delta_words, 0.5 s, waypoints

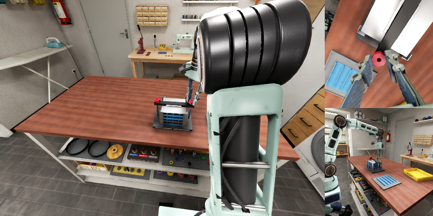R 153 360 499, 0 100 -1, -62 1 78, 28. Base. Head 6 40. Camera 518, 0 64 77, 100 0 0

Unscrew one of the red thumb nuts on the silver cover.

R up 1 away 2 tipaway 1 ccw 63 close 9 B500500500 E499500
